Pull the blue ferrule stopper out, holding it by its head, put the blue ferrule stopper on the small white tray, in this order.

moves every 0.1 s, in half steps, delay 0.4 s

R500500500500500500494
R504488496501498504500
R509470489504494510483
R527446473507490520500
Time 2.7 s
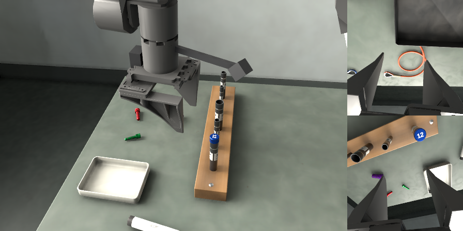C540 R503596355501600498465499406075 L473595210501600501465501406075

R552420454510486529489
R572416436513482536500
R581436426515480538495
R573476435512482535500
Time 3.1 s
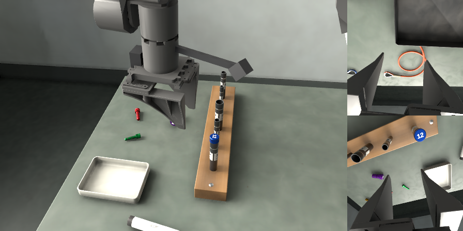C540 R503595355501600498465499406056 L473595210501600501465501406075

R554516452511484528500
R526532475509490522500
R501528492
hold
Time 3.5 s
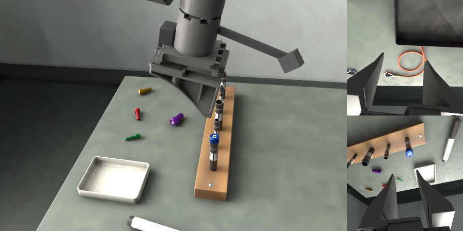C540 R514584345484599503473499404040 L473595210501600501465501406075

hold
R484502506
R482514510504500504500
R476530516503500500500
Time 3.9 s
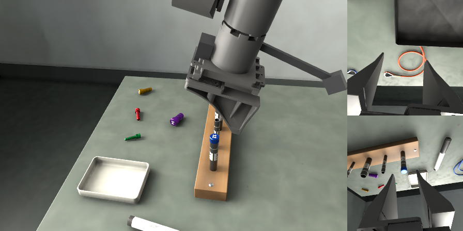C540 R522588340477597504479499402040 L473595210501600501465501406075

R470548521
R467564524502498496500
R472568522
R478560520500498497500
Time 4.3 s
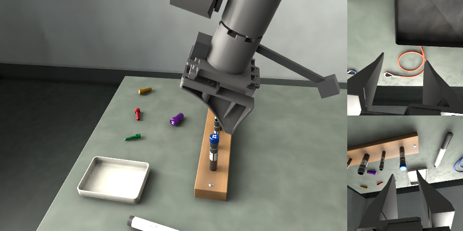C540 R519588341473596505479499402040 L473595210501600501465501406075

R482540513
hold
R490516506
hold
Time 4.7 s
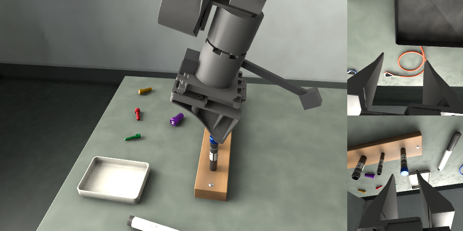C540 R516595343476597505479499402040 L473595210501600501465501406075

hold
R498516504
R496520504
R496520504500500497460
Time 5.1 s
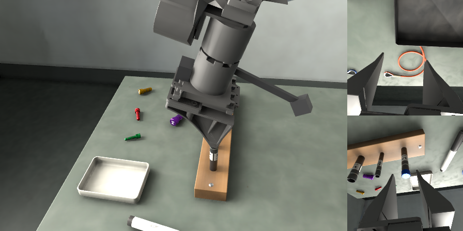C540 R514598344475597505479500402040 L473595210501600501465501406075

R497520503
hold
R501514504500500497500
R501504504
R501484504
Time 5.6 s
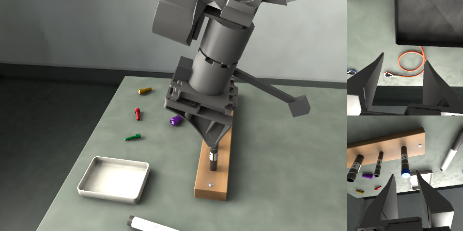C540 R513598344475597505479500402029 L473595210501600501465501406075

R501464504
R503442503
R503424503
R501410501
R501398501
R500396503
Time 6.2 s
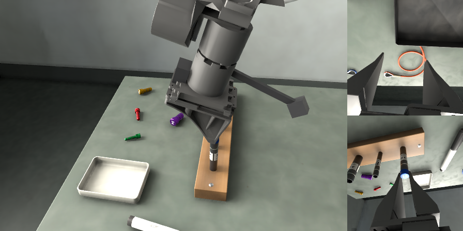C540 R513598344475597504479499402015 L473595210501600501465501406075

R500418503
hold
hold
hold
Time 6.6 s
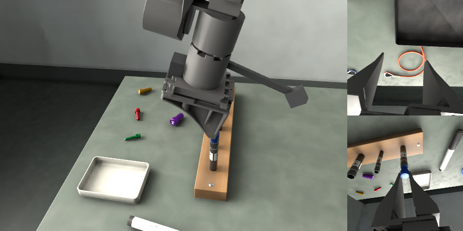C540 R513593344479598503479499402015 L473595210501600501465501406075

R508490501
R493492501501498501500
R472496501
R438500502502496506500
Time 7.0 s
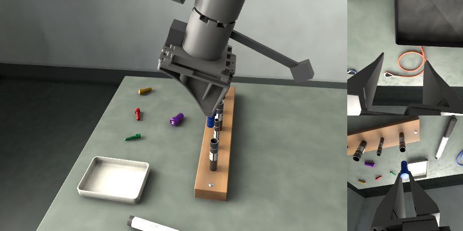C540 R512584344475597504479499402015 L473595210501600501465501406075

R398506500502494506500
R367520495504492507500
R349532492504492510500
R349550492502494511500
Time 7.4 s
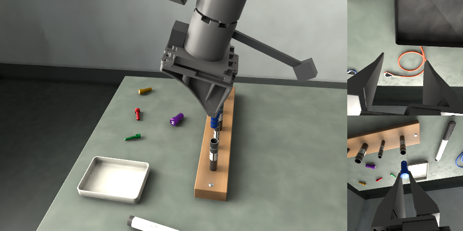C540 R513584343476597504480499402015 L473595210501600501465501406075

R361568497502496511500
R378586501502496511500
R398600502503496513500
R418600501503494513500
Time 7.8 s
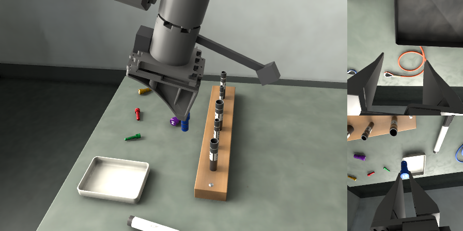C540 R501585343476597503483499401015 L473595210501600501465501406075

R438588499503494513500
R458574497504494510500
R472552498
hold
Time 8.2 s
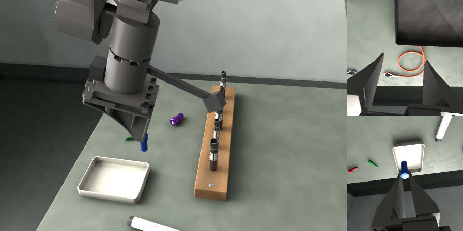C540 R483595342473596502486499401015 L473595210501600501465501406075

hold
hold
R486532496
R479548494501498499500
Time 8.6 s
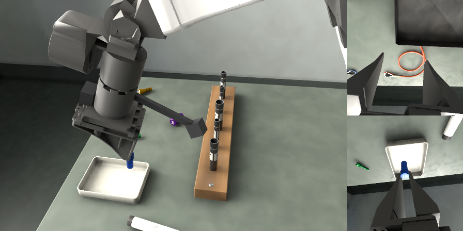C540 R476607342469595503488499401015 L473595210501600501465501406075

R475562496501500499500
R478572496
R483564496
R490554498
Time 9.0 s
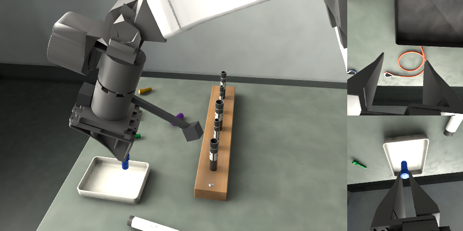C540 R474607343466594503488499401015 L473595210501600501465501406075

R492540499
hold
hold
R494528500503502500519
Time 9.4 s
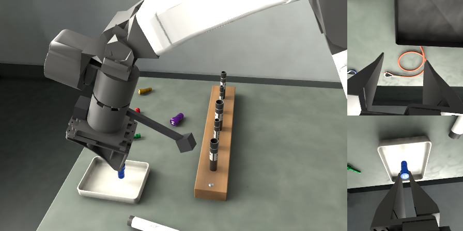C540 R471614342466594503488499401015 L473595210501600501465501406075

hold
hold
hold
R500510497500502497505
R503488497500502497500
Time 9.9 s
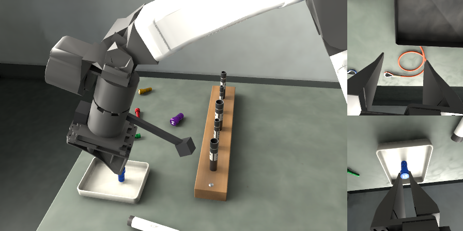C540 R471615342466594503488499401015 L473595210501600501465501406075

R511452498500502497510
R520408498
R530368498501502501508
R544344496
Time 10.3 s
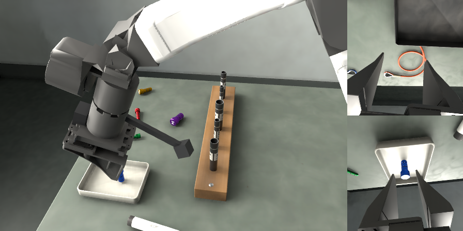C540 R470616343465594504488499401039 L473595210501600501465501406075

R557346492502502506504
R563370492501502504500
R556412493
R543454494
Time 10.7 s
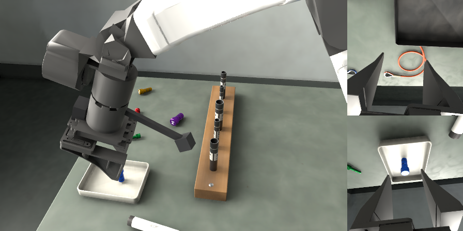C540 R471613342467594503488499401056 L473595210501600501465501406075

hold
hold
hold
hold
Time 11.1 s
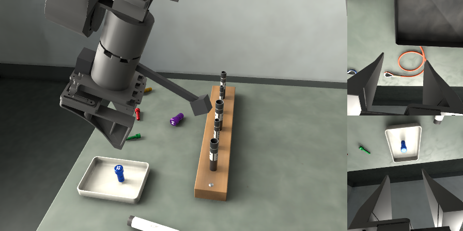C540 R476592342462592504488499401061 L473595210501600501465501406075

hold
hold
hold
hold
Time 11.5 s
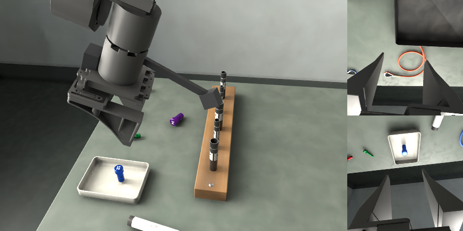C540 R480590341465594504488499401061 L473595210501600501465501406075

hold
hold
hold
hold
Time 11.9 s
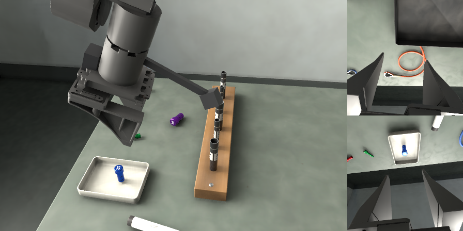C540 R480590341465594504488499401061 L473595210501600501465501406075

hold
hold
hold
hold
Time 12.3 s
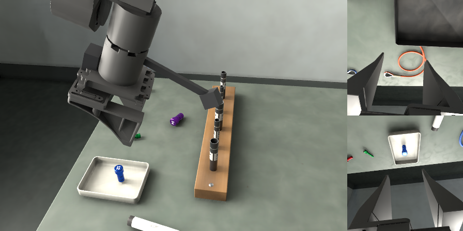C540 R480590341465594504488499401061 L473595210501600501465501406075

done
